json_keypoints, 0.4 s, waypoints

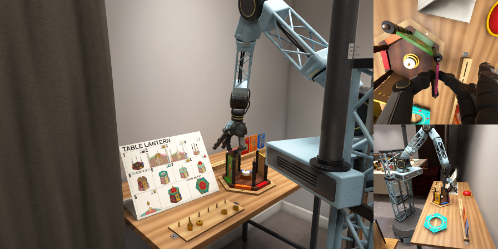R 638 122 941, 10 4 -99, 90 42 11, 0, tips 0 -13 175, 30 108 170, 0 10 178, -30 97 176. Base. Camera -551 699 1377, 94 -26 -21, -27 -96 -2
{"arm": {"points": [626.4, 117.6, 1060.3, 629.4, 117.7, 939.9, 647.4, 126.0, 942.0], "thumb": [0.0, -12.7, 175.4], "index": [30.3, 107.8, 170.5], "middle": [0.0, 10.2, 177.7], "ring": [-30.3, 97.4, 175.6]}, "base": [0.0, 0.0, 0.000]}

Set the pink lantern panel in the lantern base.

{"arm": {"points": [626.4, 117.5, 1055.4, 629.3, 117.6, 935.0, 647.4, 125.9, 937.1], "thumb": [0.0, -3.6, 171.0], "index": [30.3, 108.1, 169.9], "middle": [0.0, -3.8, 171.1], "ring": [-30.3, 97.0, 175.8]}, "base": [0.1, 0.0, 0.000]}
